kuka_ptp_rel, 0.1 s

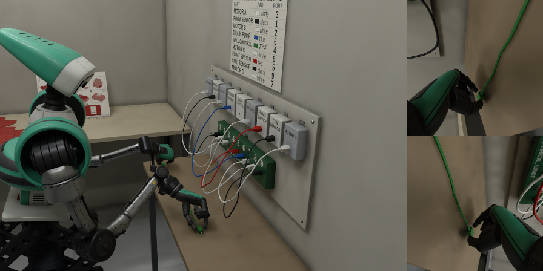R joints 21 8 -37 107 -42 -96 10, 489 -166 780, 2 -71 -71, 100 2 0, 12, tips 14 28 124, 15 66 125, 7 44 74, -10 40 66, -22 39 60. L joints 7 25 -5 116 -21 -77 -2, 489 393 781, 0 70 -71, -100 0 0, 11, tips 15 -28 125, 15 -66 125, 7 -43 74, -10 -40 66, -21 -39 60. Torso joints 207. Base. Camera 143 -1232 1522, 30 89 -34, 95 -32 1

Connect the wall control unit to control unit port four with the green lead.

R: PTP_REL {A1 -0.16, A2 0.08, A3 -0.01, A4 -0.12, A5 -0.02, A6 0.21, A7 0.21}
R: GRIP(12.0)
L: PTP_REL {A1 -0.09, A2 -0.03, A3 -0.07, A4 -0.21, A5 -0.13, A6 0.25, A7 0.19}
L: GRIP(11.2)
